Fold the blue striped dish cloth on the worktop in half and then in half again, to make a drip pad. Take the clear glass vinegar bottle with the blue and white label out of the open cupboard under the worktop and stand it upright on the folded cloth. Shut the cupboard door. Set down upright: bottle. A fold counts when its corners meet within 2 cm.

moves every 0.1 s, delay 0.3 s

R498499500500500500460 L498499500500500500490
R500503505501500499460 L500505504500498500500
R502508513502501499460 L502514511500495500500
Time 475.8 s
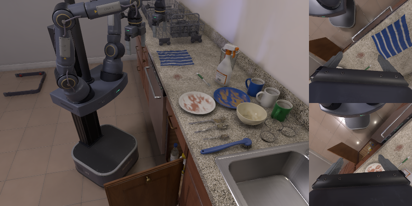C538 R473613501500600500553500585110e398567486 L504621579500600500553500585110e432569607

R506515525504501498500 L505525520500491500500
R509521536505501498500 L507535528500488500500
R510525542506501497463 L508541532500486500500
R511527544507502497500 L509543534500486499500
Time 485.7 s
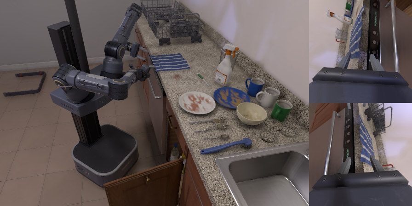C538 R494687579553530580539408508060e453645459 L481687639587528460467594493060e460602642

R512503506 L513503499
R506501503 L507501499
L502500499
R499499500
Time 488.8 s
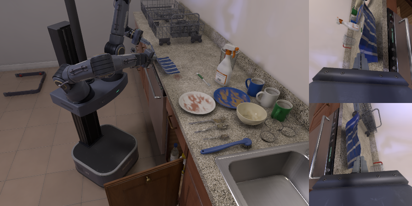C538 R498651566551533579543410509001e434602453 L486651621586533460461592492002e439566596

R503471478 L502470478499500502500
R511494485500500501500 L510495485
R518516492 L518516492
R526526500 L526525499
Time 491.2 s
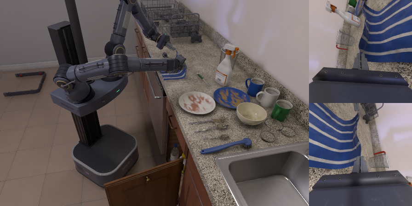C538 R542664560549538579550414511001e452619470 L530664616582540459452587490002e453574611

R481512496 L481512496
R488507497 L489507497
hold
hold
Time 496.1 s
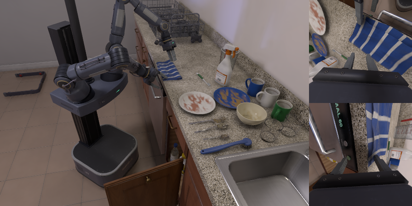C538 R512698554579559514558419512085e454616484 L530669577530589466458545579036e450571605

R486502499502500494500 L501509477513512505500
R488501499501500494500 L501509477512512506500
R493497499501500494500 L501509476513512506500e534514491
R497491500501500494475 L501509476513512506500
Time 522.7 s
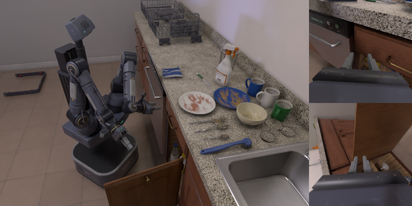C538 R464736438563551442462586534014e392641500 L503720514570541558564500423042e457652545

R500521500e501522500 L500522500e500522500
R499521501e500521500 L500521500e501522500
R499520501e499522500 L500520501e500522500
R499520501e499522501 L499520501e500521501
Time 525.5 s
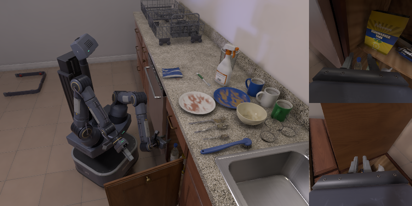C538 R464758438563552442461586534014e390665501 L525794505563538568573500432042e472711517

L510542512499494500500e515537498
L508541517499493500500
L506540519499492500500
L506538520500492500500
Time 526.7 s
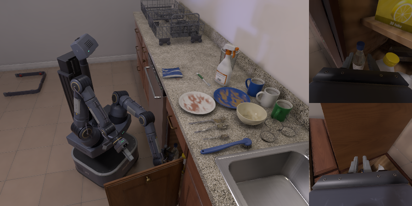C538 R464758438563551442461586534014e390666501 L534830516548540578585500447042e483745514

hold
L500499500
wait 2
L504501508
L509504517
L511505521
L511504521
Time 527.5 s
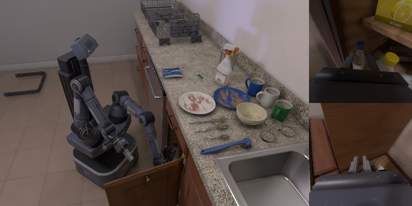C538 R464758438563551442461586534014e390666501 L534830516548540578585500447042e484745514

L510502518
L509501517
L508500514
L508500513
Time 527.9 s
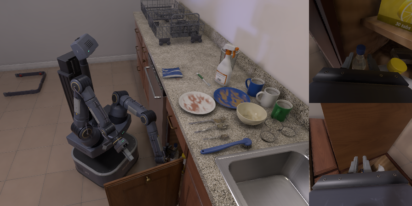C538 R464758438563551442461586534014e390666501 L539832525548540578585500447042e487744518

L505500508
hold
hold
L500499500500500500460
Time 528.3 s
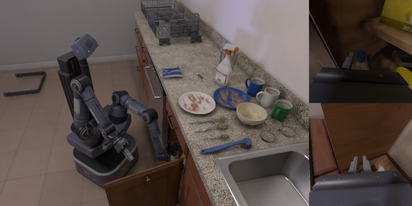C538 R464758438563551442461586534014e390666501 L542832530548540578585500447042e489743520

L500499500500500500460
L499499500500500500460
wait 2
L500500501500500500469
hold
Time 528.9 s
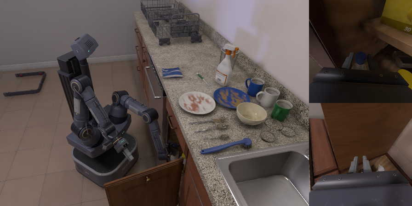C538 R464758438563551442461586534014e390666501 L542832530548540578585500447031e489743520

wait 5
L497494496
L493489490
L488487480e494495495
L483488472
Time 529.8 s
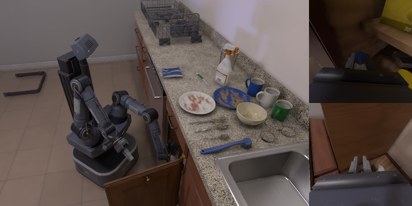C538 R464758438563552442461586534014e390666501 L541832529548540578585500447031e489743520

L481487467500501499500
L482480468500503499500
L486469470500506499500
L490458473501508500500
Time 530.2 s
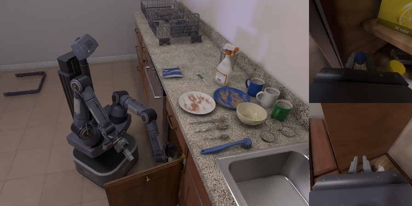C538 R464758438563551442461586534014e390666501 L535828520549540578585500447031e485742516

L493452476501508500500
L492450479501509499500
L489450487500508499500
L484449496501506499500
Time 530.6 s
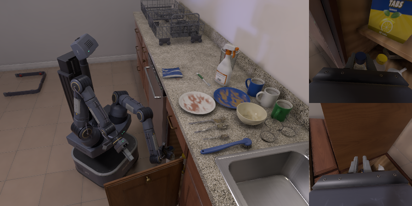C538 R464758438563551442461586534014e390665501 L531813508556540572579500438031e479730513

L480450506501503499500e490457515
L478453513501502499500
L478452514500502500500
L478452510500503500500
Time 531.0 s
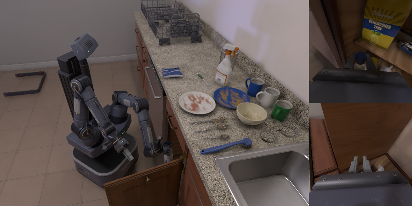C538 R464758438563551442462586534014e390665501 L525793505563539567573500431031e473712516

L478451508500503500500
L478452507500503500500
L479451507500503500500
L479452507500504500500
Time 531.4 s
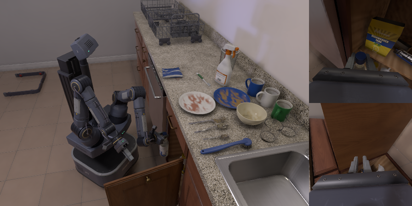C538 R464758438563551442462586534014e390666501 L516774510566540563569500428031e467694526

L479452507500504500500
L479454506500503500500
L484464505500502500500
L489474503500502500500
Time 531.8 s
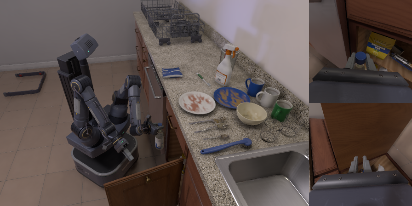C538 R464758438563551442462586534014e390666501 L507754513569541559565500424031e459681538

L494486502
hold
hold
L500498500
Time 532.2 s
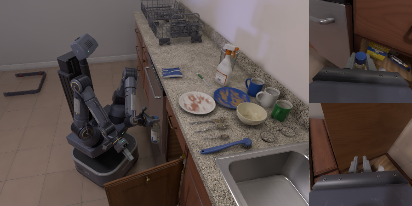C538 R464758438563551442461586534014e390666501 L502743514571541557563500422031e456675545

hold
L499497500
R499497500 L499495501
R499494500e500494498 L499492501e502495500
R499490501e502489498 L499488500500500499500e502490499
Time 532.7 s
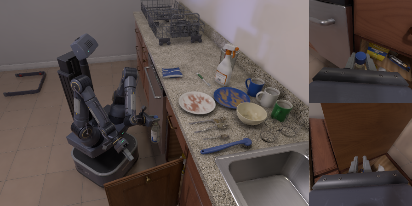C538 R464758438563551442461586534014e390666501 L502743514571541557563500422031e456675545

R500487501e503486498 L499486500e501487498
R500484501e501484499 L499483500e500484499
R499480500e500481500 L499479500e500481500
R499477500e499479501 L499475500e499479501
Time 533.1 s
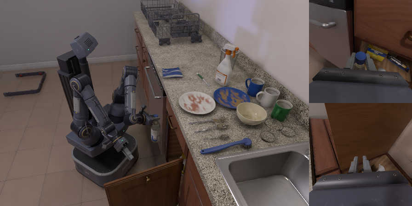C538 R464755438563552442461586534014e390662501 L502739514571541557563500422031e456672545

R499474501e497479503 L499472501e499478502
R500473501e497478503 L499472501e499477502
R499476501e499479501 L499475500e499478500
R499477500e500478500 L499475500e499478500
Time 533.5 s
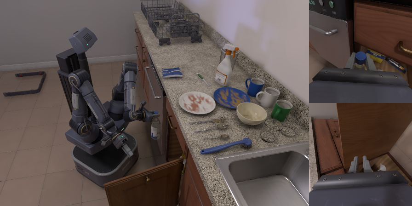C538 R464745438563551442461586534014e389653501 L502730514571541557563500422031e456663546

R499477500e501478500 L499476500e500479499
R500478500e501478500 L499477500e500479499
R500477501e501479500 L500477500e500479499
R499477501e500478500 L499476500e500478500
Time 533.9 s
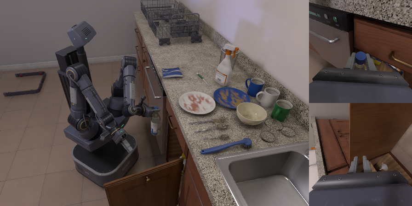C538 R464736438563552442461586534014e388644502 L502720514571541557563500422031e456654546

R499476501e500478500 L499475501e500478500
R499479500e501479499 L499477501e500479500
R500479500e502479499 L499477501e500479500
R499480501e502479499 L499478500e500479499
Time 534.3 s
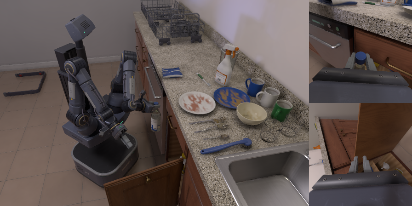C538 R464726438563552442461586534014e388635502 L502711514571541557563500422031e456645546

R499478501e500479500 L499476500e499479499
R499477501e500479500 L499476500e499479500
R500478500e501479500 L499477500e500479500
R499478500e502479499 L499477501e500479499
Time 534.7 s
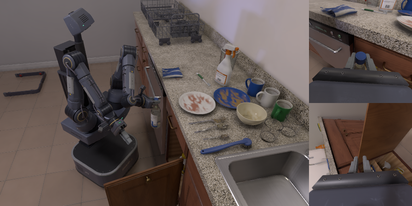C538 R464717438563551442461586534014e388626502 L502701514571541557563500422031e456636546

R499477501e500478500 L499476501e500478500
R499478501e500478500 L499476500e500478500
R499478501e501479499 L499477500e500479499
R499478500e501479500 L499476500e499479500
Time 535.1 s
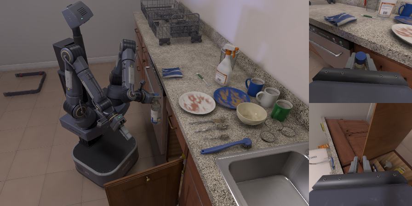C538 R464709438563552442461586534014e388617502 L502693514571541557563500422031e456627546

R499477501e501479500 L499476501e499478500
R500477501e501478500 L498475501e500478500
R500478501e502478499 L499477501e500478499
R499477500e501478499 L499476500e500478499
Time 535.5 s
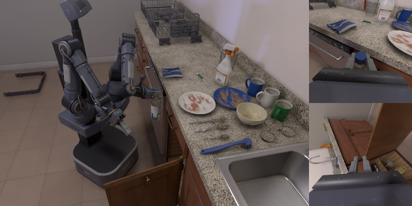C538 R464700438563551442461586534014e388608502 L502684514571541557563500422031e456618546

R499478500e500479500 L499476500e500479499
R499477501e500479500 L499475500e500479500
R499478501e501479500 L499476501e500479500
R499478501e501478499 L499477501e500479499
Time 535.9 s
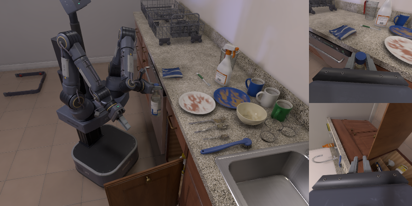C538 R464690438563552442461586534014e388599502 L502675514571541557563500422031e456609546

R499478501e501479499 L498477500e500479499
R499477501e500479500 L499476500e499479500
R499477501e501479500 L499476500e499478500
R499478500e502479499 L499477501e500479500
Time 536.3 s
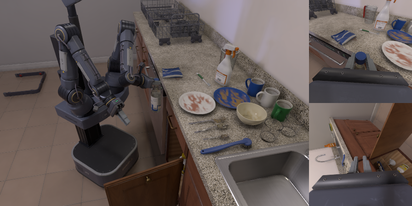C538 R464680438563552442461586534014e388590502 L502665514571541557563500422031e456600546

R499479500e502479499 L499477501e500479499
R499478501e501479499 L499476501e500479500
R499479501e502479499 L498477500e500479499
R499481501e504479497 L498480500e500479498
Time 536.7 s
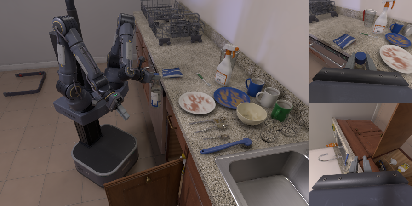C538 R464672438563551442461586534014e388581502 L502657514571541557563500422031e456590546

R500484501e507480496 L499483501e501481497
R500488501e505486497 L499487501e501486498
R499492500e502492499 L499490501e500492499
R498495500e500497500 Le500497499
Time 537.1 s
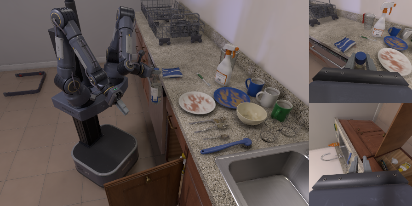C538 R464664438563551442461586534014e390572501 L502649514571541557563500422031e456582546

R499497501
L499496500
hold
hold
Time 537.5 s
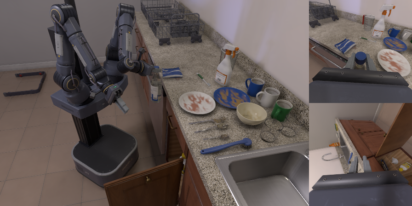C538 R464663438563552442461586534014e390569501 L502648514571541557563500422031e456580545

hold
R499499500500500500486 L499496502
R500500498498497501500 L500489507500501500500
R502501496495494502500 L501479512501502500500
R503503494491491503500 L502469518501503499500
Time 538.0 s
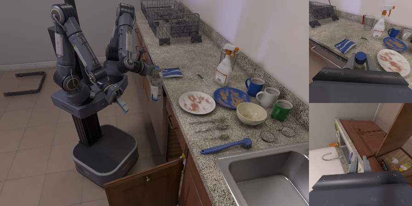C538 R464663438563551442461586534014e390570501 L502647514571541557563500422031e456580546

R504504493489488504500 L503464523501503499500
R505504492489486504500 L506463527500502499500
R505504492488486504500 L508466529
R505505491487486505500 L511470533
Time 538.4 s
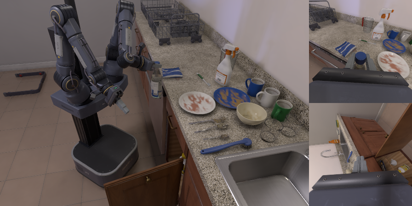C538 R466664435567549444455587522000e393570494 L503639520573541555560500420031e455575557

R505505492488486505500 L513477535501498500500
R505505491488486505500 L515483537501496500500
R505505491488486504500 L517488538501494499500
R504505492488486504500 L517492538500493499500
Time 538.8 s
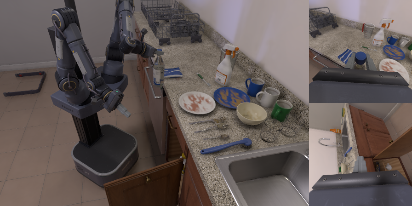C538 R468666432575544450448585497000e398571485 L508626533574541554559500420031e453571574

R504505492488486505500 L518493539500493499500
R504505491488486505500 L517494539500493499500
R504506491488486505500 L518494538501492499500
R504506491487486505500 L518494538501492500500
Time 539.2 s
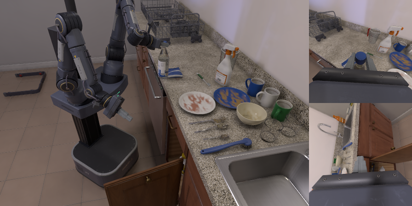C538 R471669428581541459445579471000e404574479 L515622549569540561566500425031e452571584

R505506492487486504500 L518494537500493499500
R504506492488486504500 L516495536500494499500
R504506492488486505500 L514498532500494499500
R503506491488486505500 L509506522
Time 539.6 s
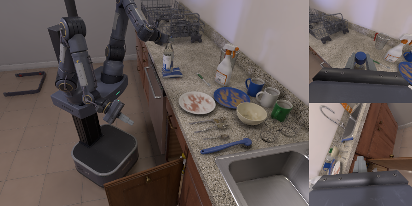C538 R473672424586541469448567446000e410578473 L524621565561540568574501433031e451572590

R503507491488486504500 L503514509
R503510490488486504500 L499516502501500500500
R504512490489486504500 L499514501
R504515490489485504500 L499512502
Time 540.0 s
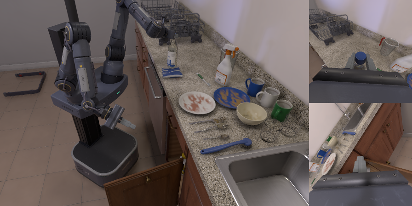C538 R475675420588542481459550424000e416582469 L529624577557540572578500438031e451572592

R503516491489486504500 L499510502
R501510494493491503500 L498505501
R499503498
L498497500
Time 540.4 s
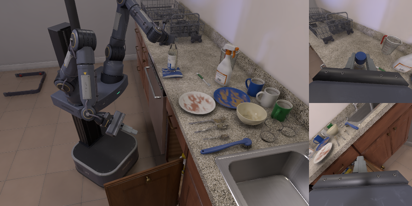C538 R477681416589545491472536411000e423589463 L529630577557539572579500438031e453572590

hold
hold
hold
hold
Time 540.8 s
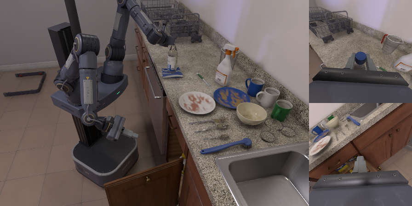C538 R477683415588547494476532408000e424590462 L529631578557540572579500438031e453572590

L499499500
L499500500
L498501500
L498502500
L498502500
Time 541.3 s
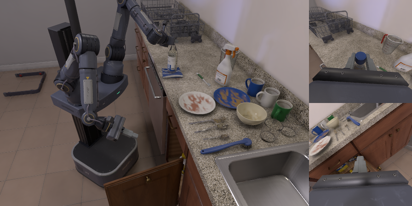C538 R477682415588547494476532408000e424590462 L530631577557540572579500438031e453572590

L499502500
L499502500
L498502500
L498502500
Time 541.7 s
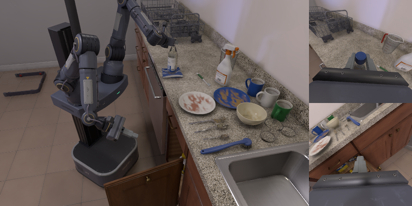C538 R477682415588547494476532408000e424590462 L530633577557540572578500438031e453572589

L498502500
L499503500
L499498500
hold
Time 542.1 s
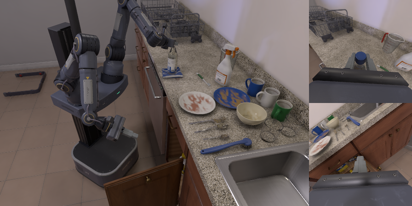C538 R477682415588547494476532408000e424590462 L529635577557539572579500438031e454572588

hold
hold
hold
hold
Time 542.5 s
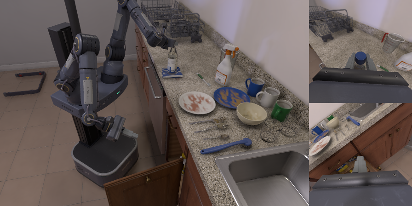C538 R477683415588547494476532408000e424590462 L530635577557539572579500438031e454572588

hold
hold
hold
hold
L499499500500500500524
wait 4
L499500501
hold
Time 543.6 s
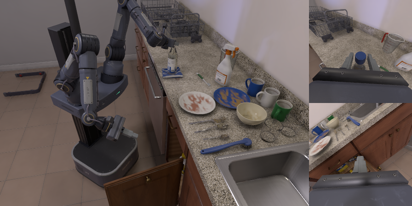C538 R477682415588547494476532408000e424590462 L530635577557539572579500438055e454572588

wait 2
L496499497
L492499492
L485499483
L479498475
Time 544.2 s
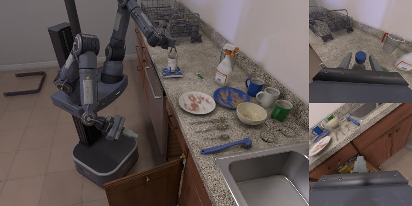C538 R477682415588547494476532408000e424590462 L529635576557539572579500438055e454572588

L473495469
L471493466
L476493471
L484495480
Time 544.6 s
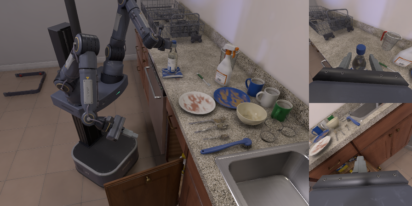C538 R477682415588547494476532408000e424590462 L520633565557539572578500438055e454572584

L491497490
hold
L499499501
hold
